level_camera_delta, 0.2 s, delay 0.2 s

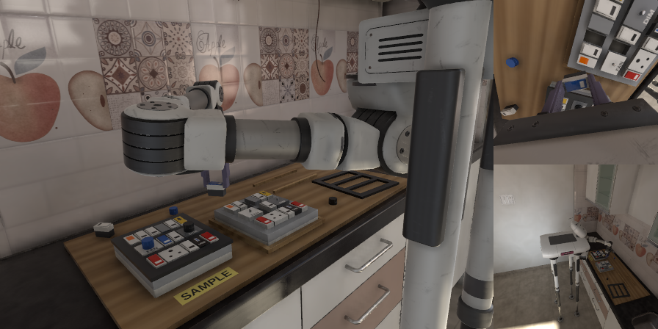R -98 264 788, 0 100 -1, 95 0 -32, 44. Base. Camera 1219, -2 27 96, 100 7 0

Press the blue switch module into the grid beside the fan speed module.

R604517491500557499486
